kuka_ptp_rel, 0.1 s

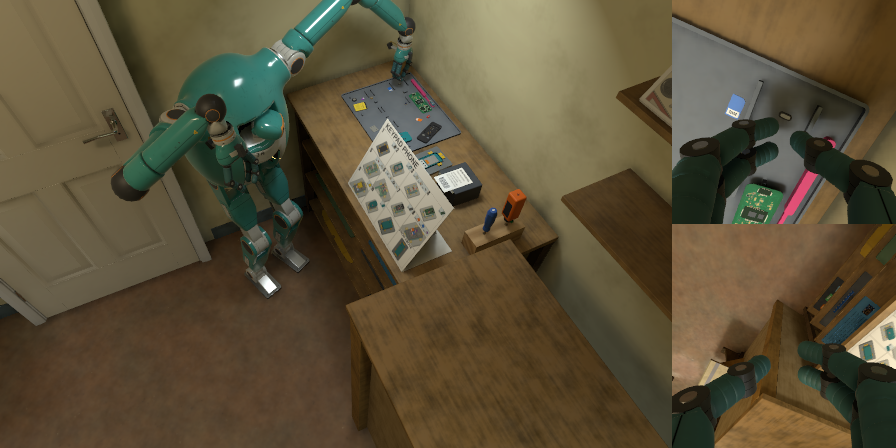R joints 102 79 -41 111 109 -113 -42, 391 -256 1236, 26 2 -97, -23 97 -4, 22, tips 0 -20 145, 12 19 146, -12 19 147. L joints 3 120 -63 79 -24 44 30, 155 738 874, -1 1 -100, 4 100 1, 9, tips 0 14 145, 12 -12 146, -12 -12 146. Torso joints 474. Base. Camera 1195 -707 2275, -42 40 -82, 73 69 -3

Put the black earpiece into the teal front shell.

R: PTP_REL {A1 0.03, A2 -0.06, A3 -0.02, A4 -0.02, A5 -0.02, A6 -0.02, A7 0.03}
R: GRIP(22.2)
L: PTP_REL {A1 -0.10, A2 -0.52, A3 0.21, A4 -0.27, A5 -0.39, A6 -0.15, A7 0.21}
L: GRIP(8.5)
